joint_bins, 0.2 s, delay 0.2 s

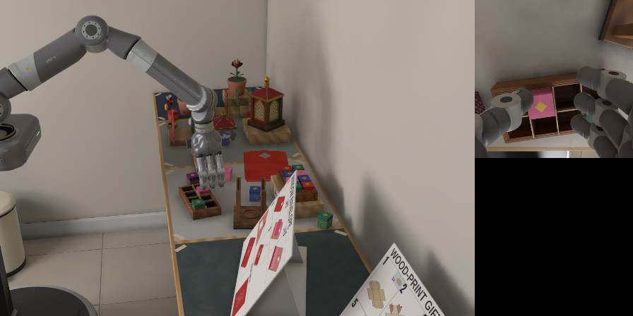R joints -25 58 -36 78 19 59 47, 740 20 94, 9 -6 -99, 15 -99 7, 44, tips 0 -35 176, 30 32 178, 0 33 178, -30 32 178. Torso joints 793. Base. Camera 775 -1816 1087, 3 89 -45, 100 -3 0

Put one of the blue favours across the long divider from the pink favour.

135 145 123 95 132 134 153 74 128 128 128 128 128 128 128 128 128 128 128 128 128 128 128 128
